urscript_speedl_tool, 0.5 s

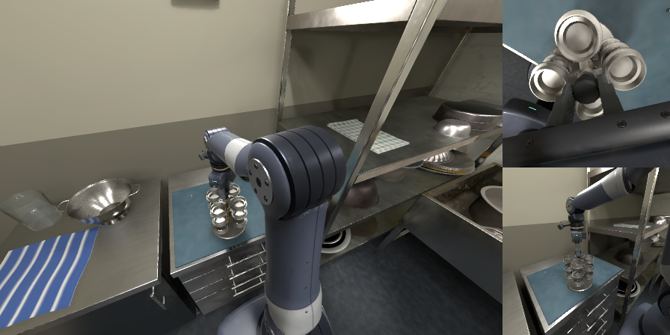R -100 464 447, 0 100 0, 28 0 96, 32. Base. Camera 671, 0 61 79, 100 0 0

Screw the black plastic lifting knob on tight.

speedl(in_tool([0.000, 0.001, 0.000, 0.01, 0.01, 1.05]), a=5)
rq_move(207)
set_base([0.000, 0.000, 0.000])
